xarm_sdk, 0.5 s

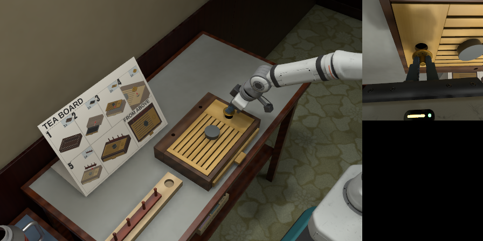R 597 108 108, 44 9 -89, -20 98 0, 12. Base. Camera 39 957 1224, 45 -47 -76, -73 -68 -1
arm.set_servo_cartesian([597.5, 108.5, 108.3, 179.7, 26.7, -168.8])
arm.set_gripper_position(96)
base.move(0.0, 0.0, 0.0)

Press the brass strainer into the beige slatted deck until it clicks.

arm.set_servo_cartesian([597.4, 107.0, 96.5, 180.1, 26.8, -168.6])
arm.set_gripper_position(3)
